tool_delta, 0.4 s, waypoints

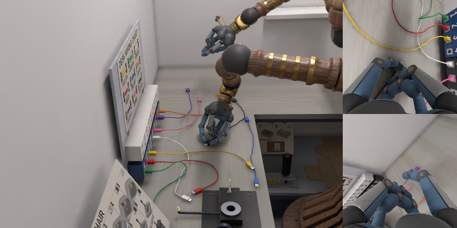R 130 718 1915, -77 63 8, 62 78 -7, 0, tips 0 27 137, 22 0 179, 0 -26 94, -23 1 179. L 108 944 1433, -42 72 -56, -43 -70 -57, 0, tips 0 -26 137, 17 -1 179, 0 26 94, -20 -1 179. Base. Camera 962, -3 49 87, 100 6 0

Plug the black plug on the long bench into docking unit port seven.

R501500500500501501500t500508484i500500499m500501516r499501500 L500499482500500500500t500492485i510499500m500499516r495499498 B500500500
